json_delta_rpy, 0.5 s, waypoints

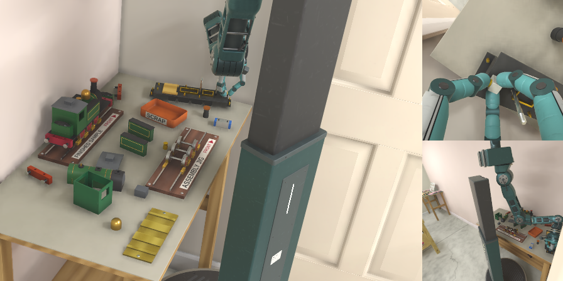R 309 -274 55, 0 3 -100, 78 63 2, 11, tips 0 -13 151, 13 7 151, -12 7 151. Base. Camera -850 1215 1013, 53 -66 -52, -72 -68 12

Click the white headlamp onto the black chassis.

{"arm": {"position": {"x": 0.1, "y": 0.0, "z": -0.4}, "grip": 0.12, "thumb": {"thumb_x": 0.0, "thumb_y": -2.8, "thumb_z": 0.0}, "index": {"index_x": 2.5, "index_y": 1.9, "index_z": -0.1}, "middle": {"middle_x": -3.0, "middle_y": 1.9, "middle_z": 0.2}}, "base": {"forward": -0.2, "left": 0.0, "turn_left": 0.0}}
